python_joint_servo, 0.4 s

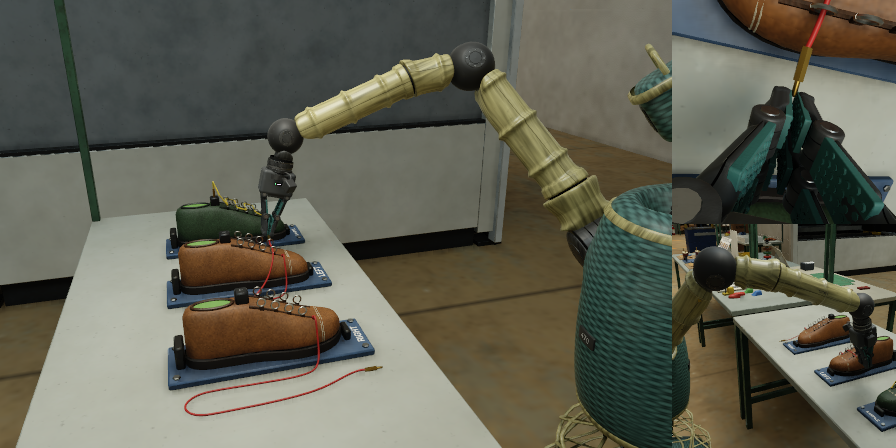R joints 149 25 10 85 -23 -54 -94, 856 -369 924, 23 12 -97, 96 14 25, 3. Torso joints 366. Camera 767 969 1426, -6 -94 -35, -100 7 -1
arm.servo_j([2.594, 0.443, 0.182, 1.480, -0.407, -0.941, -1.645])
arm.gripper.move(0.003)
torso.move(0.366)

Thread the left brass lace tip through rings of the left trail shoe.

arm.servo_j([2.645, 0.409, 0.019, 1.553, -0.387, -0.952, -1.426])
arm.gripper.move(0.000)
